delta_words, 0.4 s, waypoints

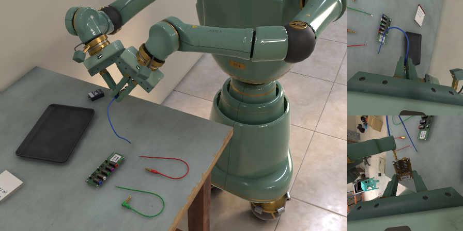R -166 685 897, 48 77 -42, -84 54 2, 39. L -173 651 824, -66 74 -10, -71 -58 40, 7. Camera 824, -3 66 75, 100 5 0

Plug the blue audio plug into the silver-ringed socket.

R down 1 tipnear 1 close 39 L right 2 down 2 away 4 tipaway 0 close 7
